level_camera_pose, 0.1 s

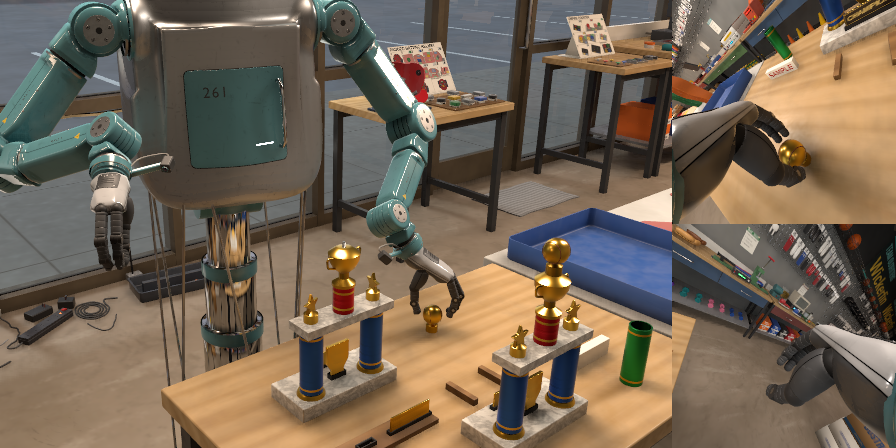R -326 460 1023, 11 94 -32, 4 -33 -94, 34, tips 15 22 124, 21 71 125, 4 72 125. L 215 729 1379, 0 100 0, -99 0 11, 53, tips 15 -13 124, 21 -81 125, 4 -81 125. Base. Camera 781, 0 36 93, 100 -1 0
R419615506511594468504467406034t500500500i500500500m500500500 L554682595500600500401500511053t500500500i500500500m500500500 B500500500

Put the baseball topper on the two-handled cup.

L554684595500600500401500511053
